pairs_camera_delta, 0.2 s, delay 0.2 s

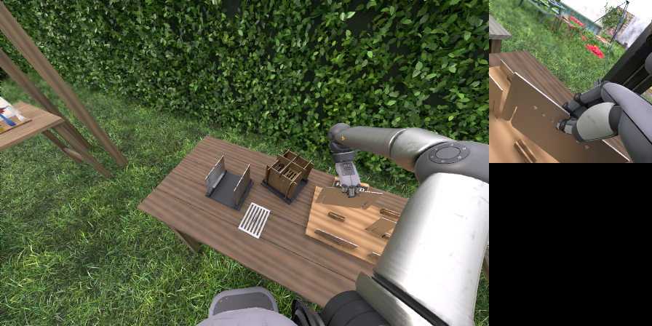R 361 100 551, 34 73 59, -18 67 -72, 0, tips 12 34 104, 20 45 105, 5 44 105, -9 36 47. Base. Camera 1497, 0 -66 -75

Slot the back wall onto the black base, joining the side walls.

position x=-57 y=-55 z=-21 rotation rx=-0.1 ry=-20.0 rz=-23.6 thumb thumb_x=+1 thumb_y=+11 thumb_z=-4 index index_x=-2 index_y=-5 index_z=-2 middle middle_x=+0 middle_y=-6 middle_z=-3 ring ring_x=+0 ring_y=+0 ring_z=+0 | base forward=+0 left=+0 turn_left=+0.0
